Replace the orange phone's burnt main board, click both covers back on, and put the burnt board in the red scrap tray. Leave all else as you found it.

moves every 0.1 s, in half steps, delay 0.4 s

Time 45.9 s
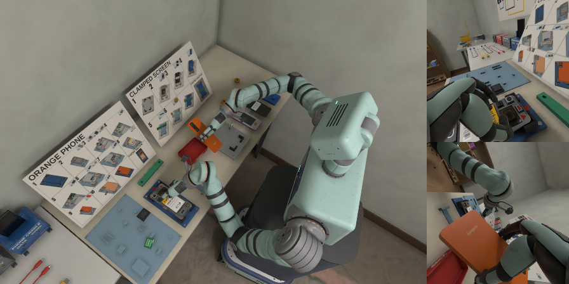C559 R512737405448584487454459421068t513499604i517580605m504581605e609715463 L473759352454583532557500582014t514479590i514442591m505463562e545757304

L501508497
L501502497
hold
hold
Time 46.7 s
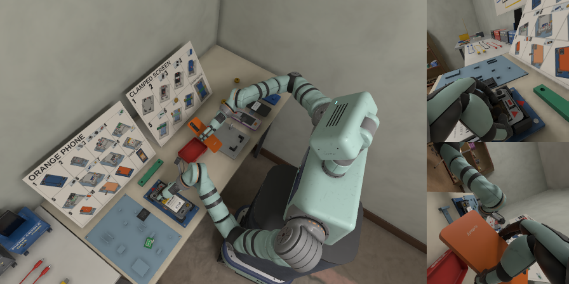C559 R512737405448584487454459421068t513499604i517580605m504581605e609715463 L468767353456585530557500582014t514479591i514442592m505463563e543756303

Lt500501499i500501499
Lt501498498i501504498m500500499
Rt502521500m499493500 Lt501495497i501506497m500500497
L502494499t500496498i500504498
L502486499t500495498i500505498m500500497e493496500
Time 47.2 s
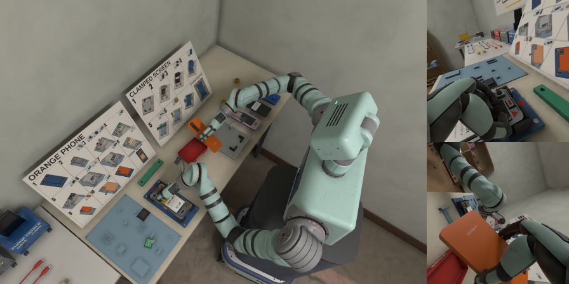C559 R512737405448584487454459421068t513499604i517580605m504581605e609715463 L468767353456585530557500582010t514477591i515445592m505463563e543756303

L498474489i501505498m500500497
L490464478t500497499i501504499
L476468458m500500497
L457478430e473496456
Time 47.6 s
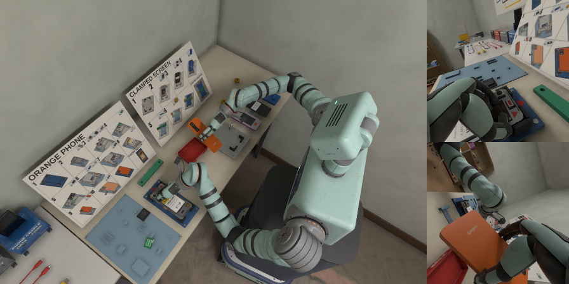C559 R512737405448584487454459421068t514499604i517580605m503581605e609715463 L468766353456585530557500582010t514477590i514445591m505463560e543756303

L445488412e465494437
L442494407e467492433
Rt499521500 L443498405e471490433
L445502407e476486432
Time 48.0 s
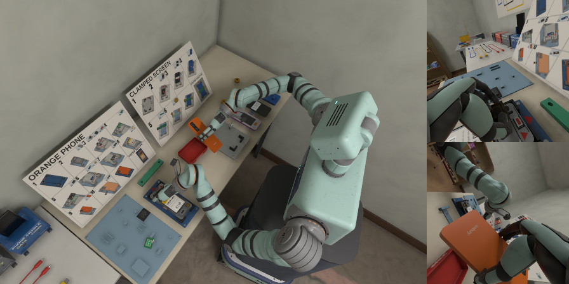C559 R512737405448584487454459421068t514499604i517580605m503581605e609715463 L462760344456585530557500582010t514477591i515445592m505463556e539755299

L447514410e477484431
L450528415e483482432
L459538431t500496498i500504498m500500499e489486445
L474546455t500495498i500505498m500499498e497490463
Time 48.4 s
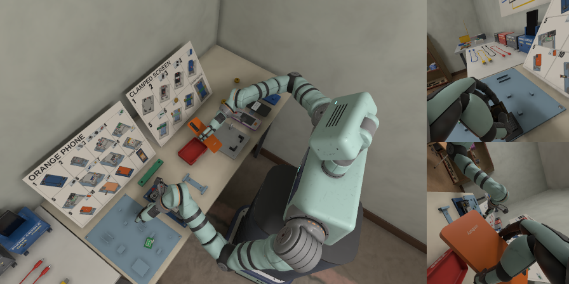C559 R512737405448584487454459421068t514499604i517580605m503581605e609715463 L449760324456585530557500582010t514477591i515445592m505463556e533753284

L490542478i501506497
L497524492t500494498m500499498
L502512499
Lt500497499i500504499
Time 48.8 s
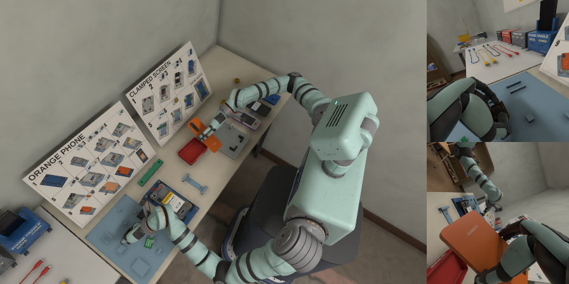C559 R512737405448584487454459421068t513499604i517580605m503581605e609715463 L440769310456585530557500582010t514477591i514445592m505463555e530750272

Lm500501501
Lt500496498i500504498
L502500499t500495498i501505498
Lt500497499i500503499m500500499
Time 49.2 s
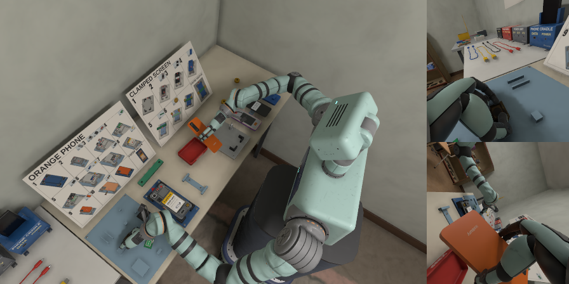C559 R512737405448584487454459421068t513499604i517580605m503581605e609715463 L439773309456585530557500582011t514477591i515445592m505462553e531750271

Lt500500501i500500501m500499499
Lt500501500i500499500
Lt500502500i500498500
Lt500503500i500497500
hold
Li499497500
hold
Li499497501
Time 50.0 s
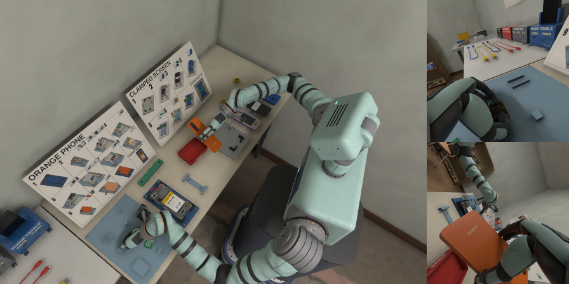C559 R512737405448584487454459421068t513499604i517580605m503581605e609715463 L439773309456585530557500582013t515479591i515445591m505462553e531750271

hold
L501490497502498499500
L502478496504494499500i499497501
Rt499521500m501493500 L506460498509490499500t500499500i500499500m500501502
L511442498511486498500i500500499m500501505
L527432494511484498500i500501499m500502506e502506528
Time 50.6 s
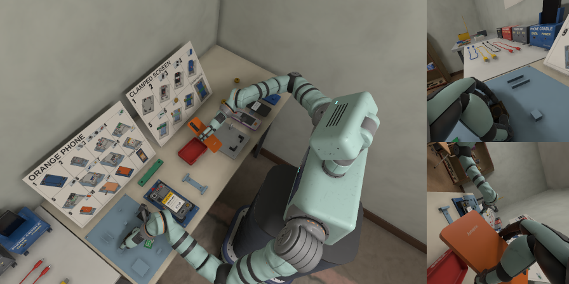C559 R512737405448584487454459421068t513499604i517580605m503581605e609715463 L439773309456585530556500583016t515480591i514442592m505462553e531750271

L547432488511482498500m500501506e515514526
L566450480511482498500m500500504
L580478475511484498500m500499503
L583502476511482498500
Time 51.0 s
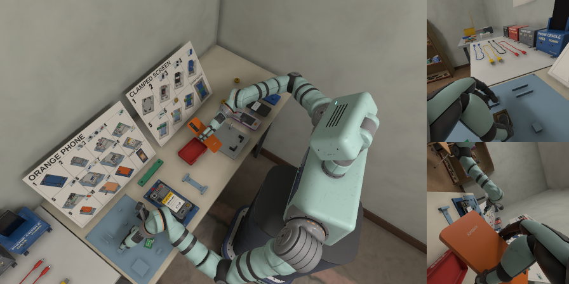C559 R512737405448584487454459421068t512499604i517580606m503581605e609715463 L442761308454583532548493587015t515480591i514441592m505463557e531752276

L575514478511482498500m500500501e562530516
L556520486511484498500e547520509
L528524495508488497500
Rt502521500 L510518500505492497500
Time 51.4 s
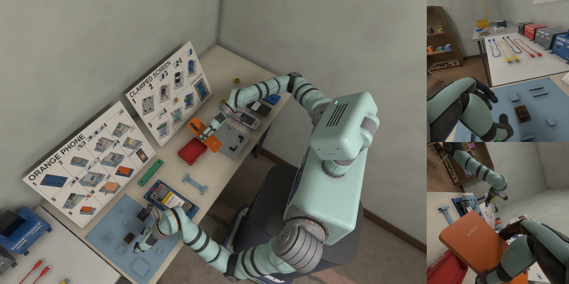C559 R512737405448584487454459421068t512499604i517580606m504581605e609715463 L458756303451581533536484592014t515479591i514441591m505463562e543758281

L504508499502496499500
hold
hold
hold
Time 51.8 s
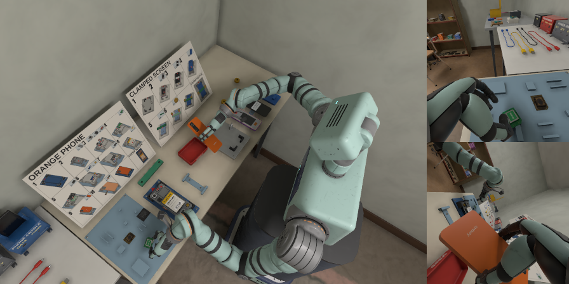C559 R512737405448584487454459421068t512499604i517580606m504581605e609715463 L465760301449580534527478594014t515479591i514441591m505463562e550762283

hold
hold
L501498502
hold
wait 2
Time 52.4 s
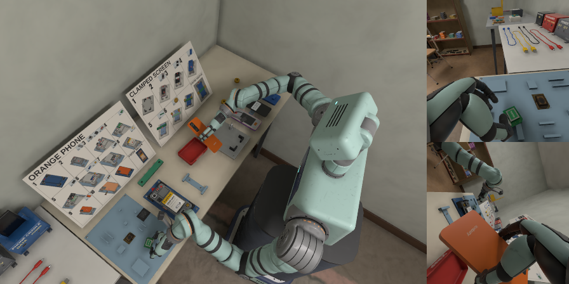C559 R512737405448584487454459421069t513499604i517580606m504581605e609715463 L465761301449579533527478594014t515479591i514441591m505463562e551762282

L492504498501500497500
L480512499
L472524502499500496500
L472534505501502494500
L480536506501502494500e485492488
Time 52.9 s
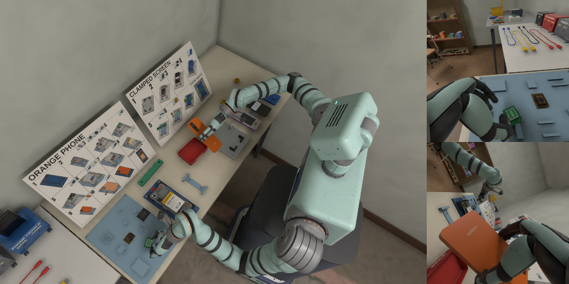C559 R512737405448584487454459421069t513499604i517580606m504581605e609715463 L465761302450580533526478594014t515479591i514441591m505463562e550762283

L492530506501500494500e490494492
L497520502501500497500
L501510502
hold
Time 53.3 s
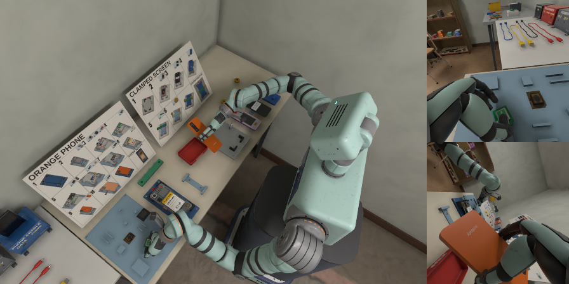C559 R512737405448584487454459421069t513499604i517580606m504581605e609715463 L459769303454582534526476594014t515479591i514441591m505463562e546760281

hold
L502498499
hold
Lt500497499i500503500
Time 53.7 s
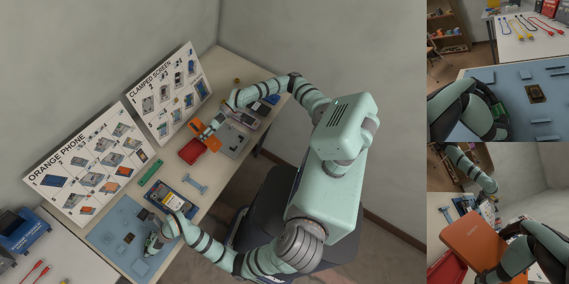C559 R512737405448584487454459421069t513499604i517580606m504581605e609715463 L458772304455583534526476594014t515479591i514441591m505463562e546760281

Lt500495499i501505500
hold
Lt500499500i500501500
Rt502521500m500493500 Lt500500499i500502499
Lt500497498i501504498m500500498
Lt500498499m500500497
L501490497t500496499
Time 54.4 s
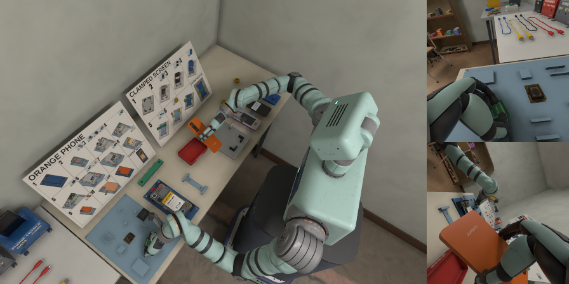C559 R512737405448584487454459421069t513499604i517580606m504581605e609715463 L458772304455583534526476594010t515477591i515444592m505463562e546760281

L501480494t500495499i500505499m500500497
L500462493494508502500i500505498
L500448500491514504500t501494498m500500497
L507452536489516505500t501496499i501503499e485494513
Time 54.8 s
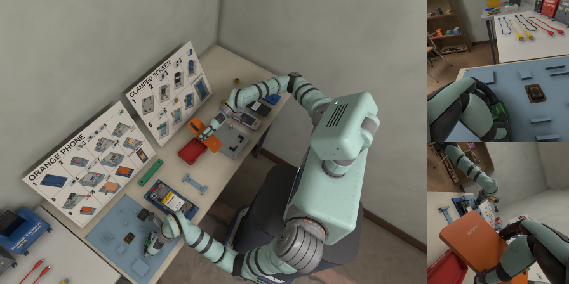C559 R512737405448584487454459421069t514499604i517580606m503581605e609715463 L458772304455583534526476594010t514477590i515445591m505463560e546760281

L514464575489518505500m500500498e487496531
L518476594489518505500e489496541
L521486599489518505500i500503499e492496542
L522492601490518507500e494494541
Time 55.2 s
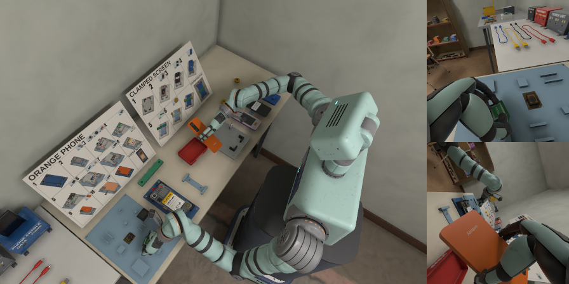C559 R512737405448584487454459421069t514499604i517580606m503581605e609715463 L459763306456583533535482592010t515477591i515445591m505463557e544759282

L522498601490518507500e494492541
L521502599489518505500e491490540
L521508595491516504500e490488538
L518514577497510502500t500496498i501504499e494490533
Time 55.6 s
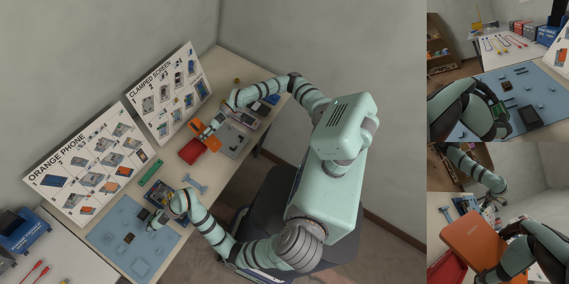C559 R512737405448584487454459421069t514499604i517580606m503581605e609715463 L463760328456584531547492588010t515477591i515445592m505463556e542758292

L514516556t500495497i501505498m500499499
L507516532t500494497m500499498
Rt500521500i500484501 L503512512t500496499i500503499
L503506501m500500499
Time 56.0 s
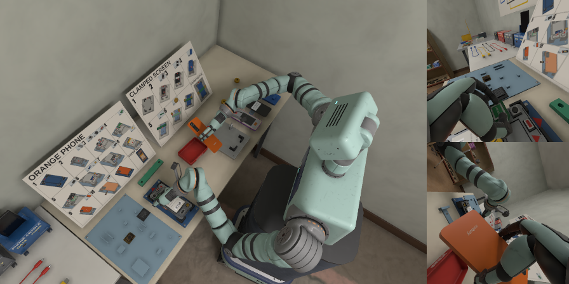C559 R512737405448584487454459421069t514499604i517580606m503581605e609715463 L467762349457585530557500582010t515477591i515445592m505463556e541756300

Lm500500501
hold
hold
hold
